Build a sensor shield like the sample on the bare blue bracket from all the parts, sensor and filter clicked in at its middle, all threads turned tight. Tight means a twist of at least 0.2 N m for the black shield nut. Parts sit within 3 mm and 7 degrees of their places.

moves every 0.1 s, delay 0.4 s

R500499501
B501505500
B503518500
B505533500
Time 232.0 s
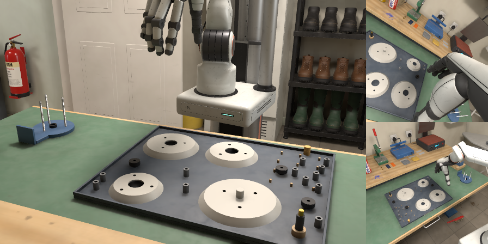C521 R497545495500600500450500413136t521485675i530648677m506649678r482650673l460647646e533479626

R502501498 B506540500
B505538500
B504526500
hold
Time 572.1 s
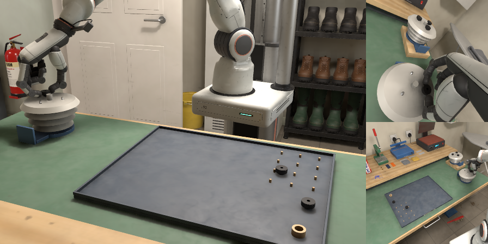C521 R396588522499600500413499451007t509545654i540584657m509563599r486558588l469557580e509482582

Rt505503499i496496498
Rt506502499i495497498
Rt508502499i494497498
Rt509502498i494497497
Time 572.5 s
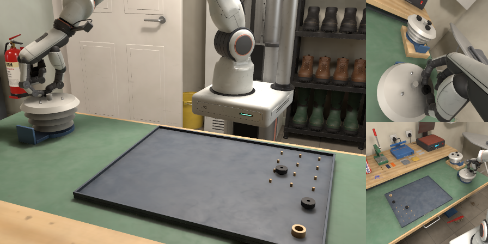C521 R396588522499600500413499451000t511550654i538580657m509563599r486558588l469557580e509482582

Rt510502498i494497497
Rt510504498i494496497
Rt509505498i495495498
Ri497495498
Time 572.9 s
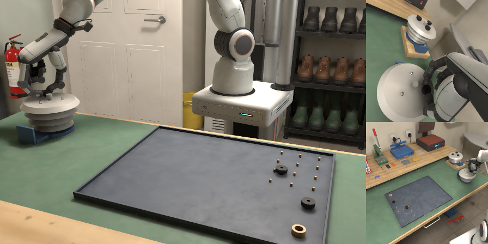C521 R396588522499600500413499451005t516546655i533583658m509563599r486558588l469557580e509482582

Rt503499500i498501500
Rt502496500i499504500
Rt501496499i500505499
Rt496497499i504503499
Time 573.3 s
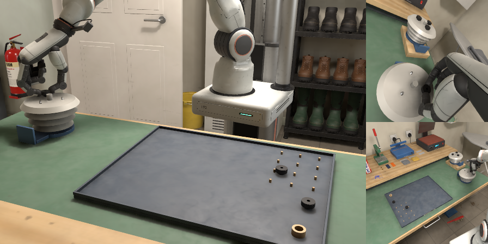C521 R396588522499600500413499451008t524544655i525584657m509563599r486558588l469557580e509482582

Rt489500500i510499500
Rt485504500i514495500
Rt486506500i512494500
Rt493507499i505494499
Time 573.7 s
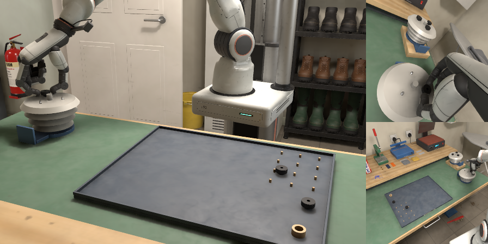C521 R396588522499600500413499451014t525540654i526589657m509563599r486558588l469557580e509482582

Rt501508499i499493499
Rt505508499i495492498
Rt506506500
Rt505503499i496496498
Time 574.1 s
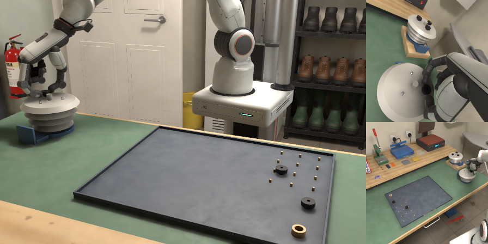C521 R396588522499600500413499451006t508545654i541583657m509563599r486558588l469557580e509482582

Rt506502499i496497498
R501500501t507502499i495497498
Rt509502499i494497498
Rt509502498i493497497
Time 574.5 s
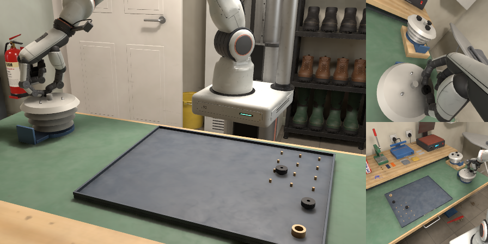C521 R396588522499600500413499451000t511550654i538580657m509563599r486558588l469557580e509482582

Rt510503498i493496497
Rt509504498i494496497
Rt508505498i497495498
Rt505500500i499500500
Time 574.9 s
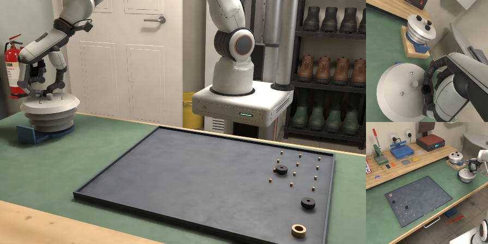C521 R396588522499600500413499451006t517546655i532583658m509563599r486558588l469557580e509482582

Rt503497500i500503500
Rt502496500i499505500
Rt498497500i501503500
Rt491499500i507501500
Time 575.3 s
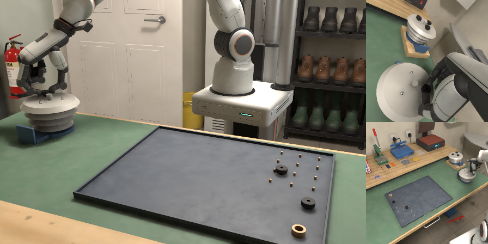C521 R396588522499600500413499451009t524543655i525585657m509563599r486558588l469557580e509482582

Rt485503500i513497500
Rt485506500i514494500
Rt491507499i508493499
Rt499507499i501493498
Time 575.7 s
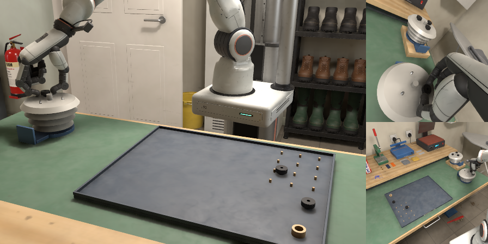C521 R396588522499600500413499451015t523540655i527589657m509563599r486558588l469557580e509482582

Rt504508499i496492498
Rt505507499i495493498
Rt505504499
Rt506503499i496496498
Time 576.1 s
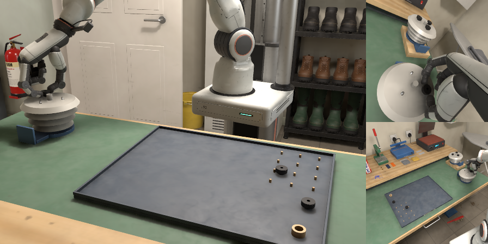C521 R396588522499600500413499451004t509547654i540582657m509563599r486558588l469557580e509482582

Rt507502499i495497498
Rt508502498i494497497
Rt509502498i493497497
Rt510503498i494496497
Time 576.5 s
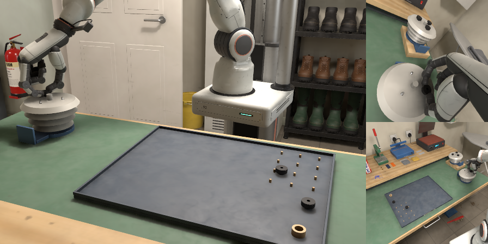C521 R396588522499600500413499451001t511549654i538580657m509563599r486558588l469557580e509482582

Rt510504498i494495497
Rt509505498i496495498
hold
Rt503498500i499502500
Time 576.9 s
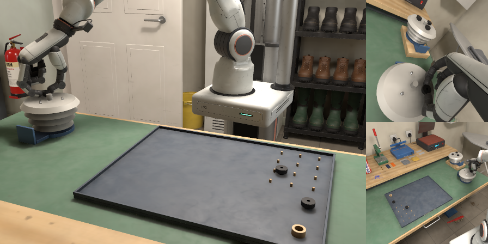C521 R396588522499600500413499451007t518545655i530584657m509563599r486558588l469557580e509482582

Rt502496500i500505500
Rt500496500
Rt494498500i505502500
Rt488501500i511498500
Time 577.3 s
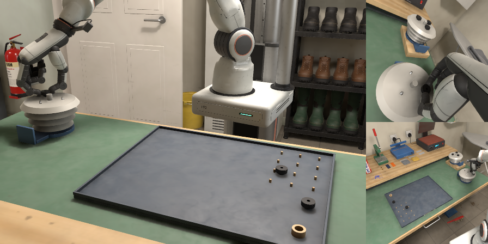C521 R395588522499600500413499451009t525543655i525585658m509563599r486558588l469557580e509482582

Rt484505500i514495500
Rt489507499i511493499
Rt496507500i504493499
Rt503508499i498493498
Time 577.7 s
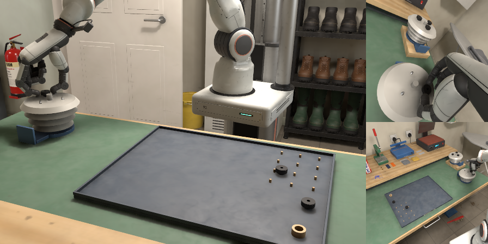C521 R396588522499600500413499451014t519540655i530589658m509563599r486558588l469557580e509482582

Rt505508499i495492498
Rt505505499i495494498
Rt505504499
Rt506503498i495496497
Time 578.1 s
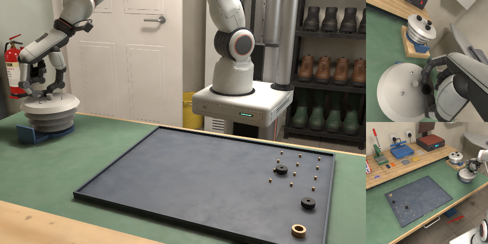C521 R396588522499600500413499451002t510548654i540581657m509563599r486558588l469557580e509482582

Rt508502498i494496497
Rt509502498i493497497
Rt510503498i493496497
Rt510504498i494495497
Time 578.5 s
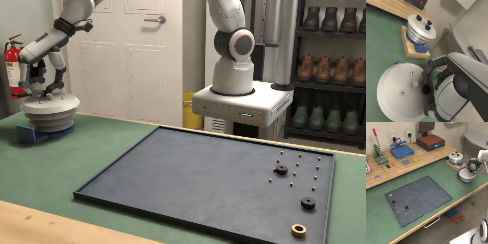C521 R396588522499600500413499451002t511548655i537581658m509563599r486558588l469557580e509482582

Rt509505497i495495497
Rt507505498
Rt503499500i498500500
Rt502496500i500503500
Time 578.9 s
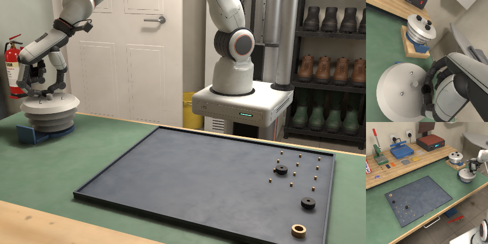C521 R396588522499600500413499451007t520545655i529585658m509563599r486558588l469557580e509482582

Rt501495500i500504500
Rt497497499i503503499
Rt490500500i509500500
Rt485504500i513496500
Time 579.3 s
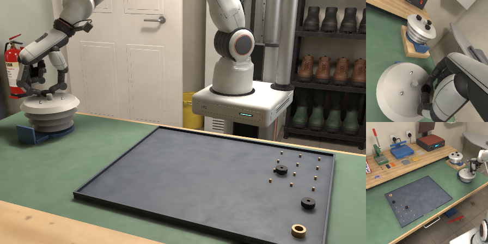C521 R396588522499600500413499451010t525543655i525586658m509563599r486558588l469557580e509482582

Rt486506500i513494500
Rt492507499i506494499
Rt500507499i500493498
Rt504508499i495492498
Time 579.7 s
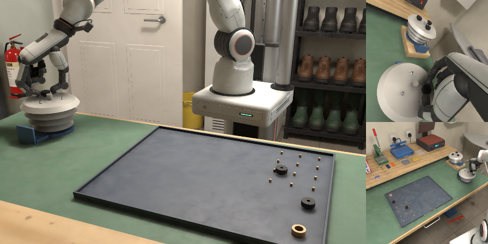C521 R396588522499600500413499451013t516541655i534588657m509563599r486558588l469557580e509482582

Rt506506500
hold
Rt506503499i496496498
Rt507502498i495497497
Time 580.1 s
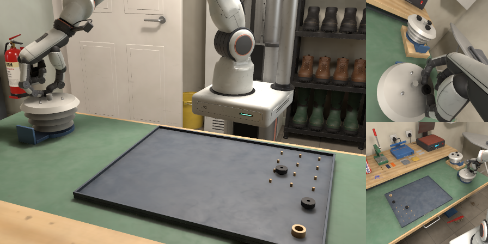C521 R396588522499600500413499451001t510549654i539580656m509563599r486558588l469557580e509482582

Rt508502498i493497497
Rt509502498i493497497
Rt509503498i493496497
Rt509504498i494495498
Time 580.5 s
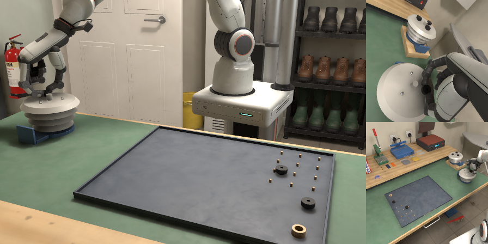C521 R396588522499600500413499451002t513548655i537581657m509563599r486558588l469557580e509482582

Rt508505498
Rt504499500i498500500
Rt502497500i499503500
Rt502495500i500505500
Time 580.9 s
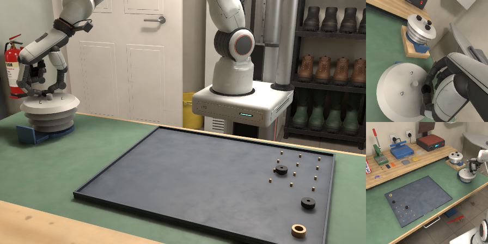C521 R396588522499600500413499451007t522545655i527584657m509563599r486558588l469557580e509482582

Rt499496499i501504499
Rt493499500i507501500
Rt486503500i512497500
Rt485506500i514494500
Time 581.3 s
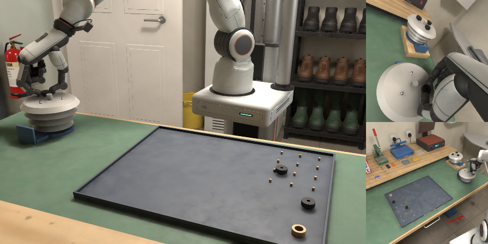C521 R396588522499600500413499451012t526541655i525587657m509563599r486558588l469557580e509482582

Rt489507500i509494499
Rt497507500i502494499
Rt503508499i497493498
Rt506508498i495492498
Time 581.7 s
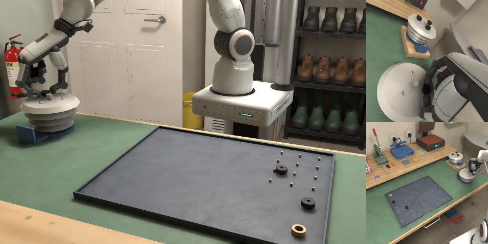C521 R396588522499600500413499451011t513542654i537586657m509563599r486558588l469557580e509482582

Rt505504499i496495498
Rt505502499i496496498
Rt506502499i495497498
Rt508502499i495497498
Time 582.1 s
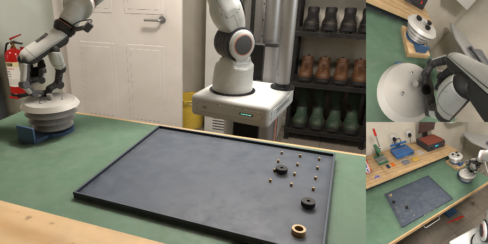C521 R396588522499600500413499451000t511550654i539580656m509563599r486558588l469557580e509482582

Rt509502498i494497497
Rt510502498i494497498
Rt509503498i493496498
Rt509505498
